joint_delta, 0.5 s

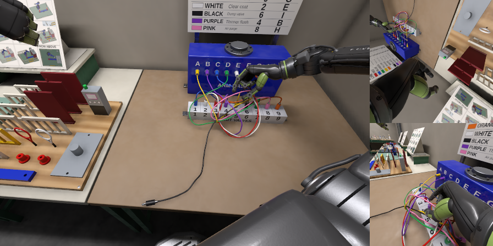R joints -12 110 -19 90 5 48 119, 430 -418 130, 0 59 -81, 94 27 19, 15, tips 15 26 124, 15 68 126, 6 44 74, -10 40 66, -21 39 59. L joints 128 21 -125 57 -37 61 59, 664 137 333, 81 2 -59, 38 75 54, 14, tips 15 -26 124, 15 -68 126, 6 -43 74, -10 -40 66, -21 -39 60. Torso joints 389. Base. Head -26 49. Camera 93 -36 505, 59 -29 -75, -44 -90 0

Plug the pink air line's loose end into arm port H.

R501500500500500500500488t500508500i500490499r500500500l500500500 L500500500500500500500499t501501500i500500500m500500500r500500500l500500500 E501500
